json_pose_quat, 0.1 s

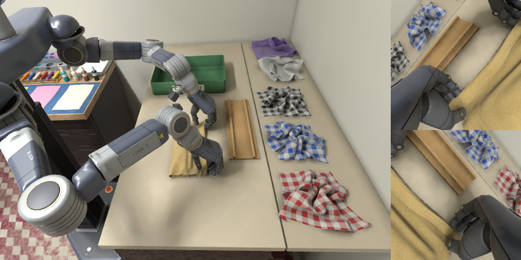R 572 -165 23, -17 -4 -98, 95 24 -18, 19, tips 15 30 124, 21 64 125, 4 63 125, -13 62 122, -28 64 109. L 558 29 25, -17 5 -98, -95 26 17, 18, tips 15 -30 124, 21 -64 125, 4 -64 126, -13 -61 121, -28 -64 109. Base. Camera 602 -637 641, -7 71 -70, 100 4 -7
{"right": {"position": [0.572, -0.165, 0.023], "rotation": [0.054, -0.611, -0.787, 0.070], "gripper": 0.019, "thumb": [0.015, 0.030, 0.124], "index": [0.021, 0.064, 0.125], "middle": [0.004, 0.063, 0.125], "ring": [-0.013, 0.062, 0.122], "little": [-0.028, 0.064, 0.109]}, "left": {"position": [0.558, 0.029, 0.025], "rotation": [0.052, 0.605, -0.792, -0.070], "gripper": 0.018, "thumb": [0.015, -0.030, 0.124], "index": [0.021, -0.064, 0.125], "middle": [0.004, -0.064, 0.126], "ring": [-0.013, -0.061, 0.121], "little": [-0.028, -0.064, 0.109]}, "base": [0.000, 0.000, 0.000]}

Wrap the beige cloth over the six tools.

{"right": {"position": [0.574, -0.164, 0.024], "rotation": [0.054, -0.611, -0.787, 0.069], "gripper": 0.017, "index": [0.021, 0.063, 0.125], "middle": [0.004, 0.062, 0.126], "ring": [-0.013, 0.063, 0.122], "little": [-0.028, 0.065, 0.110]}, "left": {"position": [0.559, 0.028, 0.025], "gripper": 0.017, "thumb": [0.015, -0.031, 0.125], "index": [0.021, -0.062, 0.125], "middle": [0.004, -0.063, 0.125], "ring": [-0.013, -0.063, 0.122]}}
